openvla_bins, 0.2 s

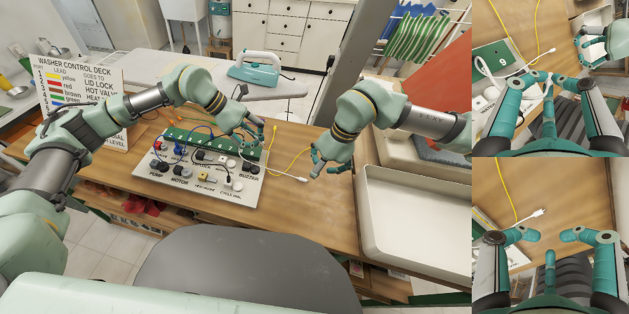R 253 39 575, -2 62 79, 25 76 -60, 34, tips 0 -25 133, 21 12 133, -21 12 132. L 63 -52 564, 70 51 50, 70 -38 -61, 7, tips 0 11 145, 13 -5 147, -6 -8 145. Base. Camera 1406, 0 -63 -78

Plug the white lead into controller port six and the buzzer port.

121 137 133 127 131 128 62 128 128 128 128 128 128 128 128 128 128 128 128 128 128 128 41 128 128 128 128 128 128 128 128 128 128 128 128
